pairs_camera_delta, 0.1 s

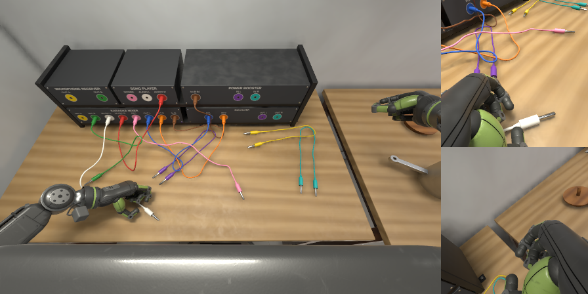R 429 -118 519, -51 -11 85, 81 -38 44, 14, tips 17 27 106, 17 68 108, 6 44 74, -10 40 66, -22 39 59. L -249 195 608, 43 70 57, -57 70 -43, 14, tips 17 -26 106, 17 -68 108, 6 -43 74, -10 -40 66, -22 -39 59. Base. Head 0 58. Camera 641, 0 -53 -85

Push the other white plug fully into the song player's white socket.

R: position x=+0 y=+0 z=+0 rotation rx=-0.1 ry=+0.0 rz=+0.0 grip=+1 thumb thumb_x=+0 thumb_y=+0 thumb_z=+0 index index_x=+0 index_y=+0 index_z=+0 middle middle_x=+0 middle_y=+0 middle_z=+0 ring ring_x=+0 ring_y=+0 ring_z=+0 little little_x=+0 little_y=+0 little_z=-1 | L: position x=+11 y=+14 z=+8 rotation rx=+0.0 ry=-0.2 rz=-0.4 grip=+1 thumb thumb_x=+0 thumb_y=+0 thumb_z=+0 index index_x=+0 index_y=-1 index_z=-1 middle middle_x=+0 middle_y=+0 middle_z=-1 little little_x=+0 little_y=+0 little_z=+0 | base forward=+0 left=+0 turn_left=+0.0
